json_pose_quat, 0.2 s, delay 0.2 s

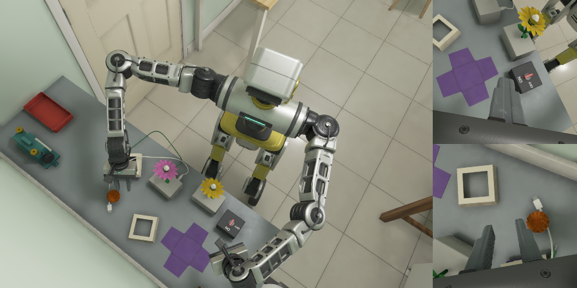R 461 -361 169, 41 16 -90, 40 -91 2, 30. L 512 55 286, -42 -40 -81, -69 72 0, 0. Base. Camera 646 18 1338, -39 -10 -91, -40 91 7
{"right": {"position": [0.461, -0.361, 0.169], "rotation": [0.036, -0.953, -0.204, -0.223], "gripper": 0.030}, "left": {"position": [0.512, 0.055, 0.286], "rotation": [0.282, 0.356, -0.884, 0.114], "gripper": 0.000}, "base": [0.000, 0.000, 0.000]}

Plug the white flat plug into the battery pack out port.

{"right": {"position": [0.487, -0.436, 0.113], "rotation": [0.052, -0.942, -0.271, -0.190]}, "left": {"position": [0.512, 0.054, 0.287]}}
